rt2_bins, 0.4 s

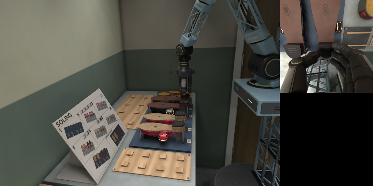R 457 -208 130, -2 -3 -100, -20 -98 3, 30, tips 0 -28 176, 30 25 178, 0 26 178, -30 25 178. Camera 593 1146 604, 12 -94 -33, -99 -10 -6

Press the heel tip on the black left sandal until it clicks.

0 131 127 128 132 126 136 222 128 129 128 128 127 128 128 127 128 128 128 128
